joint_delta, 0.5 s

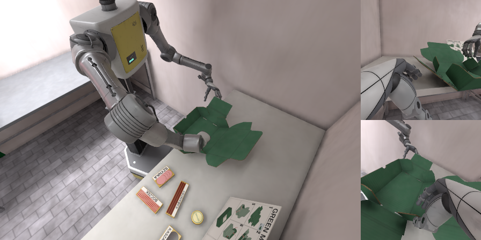R joints 78 51 -132 100 46 10 36, 534 -175 918, -17 6 -98, 35 94 0, 28, tips 15 28 134, 25 72 135, 6 73 135, -11 73 131. L joints -2 30 -5 83 105 -52 -45, 494 275 836, 3 -75 -67, -90 27 -34, 95, tips 10 4 133, 25 -107 136, 6 -107 135, -11 -107 131. Torso joints 921. Base. Camera 655 -650 1723, -27 58 -77, 93 37 -5

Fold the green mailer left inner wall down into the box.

R454475515450499510486499t500500500i500500500m500500500r500500500 L499500500501500500500500t500500500m500499500r500500500 B500500500
